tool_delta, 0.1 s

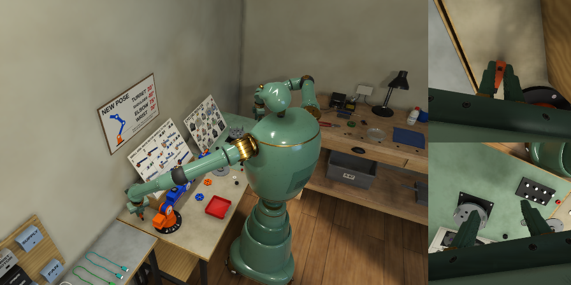R 293 1106 1648, -1 100 0, 14 0 -99, 65. L -430 1307 1022, -10 99 13, 81 0 58, 14. Base. Camera 1354, -1 62 79, 100 1 0

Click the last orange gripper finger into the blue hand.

R500500500 L506500456500499493486 B500500500
